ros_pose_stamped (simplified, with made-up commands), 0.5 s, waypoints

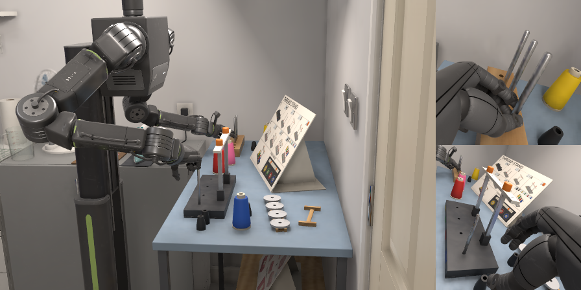R 247 -274 1034, -10 45 -89, 57 76 32, 40, tips 13 13 105, 20 65 106, 5 66 105, -8 34 55, -18 33 50. L 291 593 924, 85 22 -48, 26 -97 0, 3, tips 13 -31 105, 20 -46 106, 5 -47 105, -8 -34 52, -18 -33 47. Base. Camera 522 -1547 1449, -14 96 -25, 99 13 -3
right_pose: {position: {x: 0.2470, y: -0.2740, z: 1.0344}, orientation: {x: -0.281, y: -0.929, z: -0.208, w: 0.118}}
right_gripper: {position: 0.0398}
right_thumb: {thumb_x: 0.0125, thumb_y: 0.0132, thumb_z: 0.1046}
right_index: {index_x: 0.0198, index_y: 0.0651, index_z: 0.1057}
right_middle: {middle_x: 0.0052, middle_y: 0.0660, middle_z: 0.1054}
right_ring: {ring_x: -0.0083, ring_y: 0.0343, ring_z: 0.0551}
right_little: {little_x: -0.0180, little_y: 0.0325, little_z: 0.0501}
left_pose: {position: {x: 0.2913, y: 0.5926, z: 0.9243}, orientation: {x: -0.852, y: -0.112, z: -0.507, w: 0.065}}
left_gripper: {position: 0.0026}
left_thumb: {thumb_x: 0.0129, thumb_y: -0.0310, thumb_z: 0.1047}
left_index: {index_x: 0.0204, index_y: -0.0455, index_z: 0.1056}
left_middle: {middle_x: 0.0048, middle_y: -0.0468, middle_z: 0.1052}
left_ring: {ring_x: -0.0083, ring_y: -0.0339, ring_z: 0.0516}
left_little: {little_x: -0.0178, little_y: -0.0331, little_z: 0.0467}
base: {forward: 0.0000, left: 0.0000, turn_left: 0.000}

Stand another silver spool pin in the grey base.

right_pose: {position: {x: 0.2467, y: -0.2739, z: 1.0344}, orientation: {x: -0.281, y: -0.929, z: -0.208, w: 0.118}}
right_gripper: {position: 0.0400}
right_thumb: {thumb_x: 0.0125, thumb_y: 0.0130, thumb_z: 0.1045}
right_index: {index_x: 0.0198, index_y: 0.0652, index_z: 0.1057}
right_ring: {ring_x: -0.0084, ring_y: 0.0344, ring_z: 0.0544}
right_little: {little_x: -0.0178, little_y: 0.0325, little_z: 0.0501}
left_pose: {position: {x: 0.2817, y: 0.5719, z: 0.9857}, orientation: {x: -0.860, y: -0.067, z: -0.504, w: 0.046}}
left_gripper: {position: 0.0000}
left_thumb: {thumb_x: 0.0139, thumb_y: -0.0404, thumb_z: 0.1018}
left_index: {index_x: 0.0192, index_y: -0.0407, index_z: 0.1040}
left_middle: {middle_x: 0.0046, middle_y: -0.0421, middle_z: 0.1033}
left_ring: {ring_x: -0.0083, ring_y: -0.0339, ring_z: 0.0496}
left_little: {little_x: -0.0178, little_y: -0.0331, little_z: 0.0446}
base: {forward: -0.0002, left: 0.0000, turn_left: 0.000}
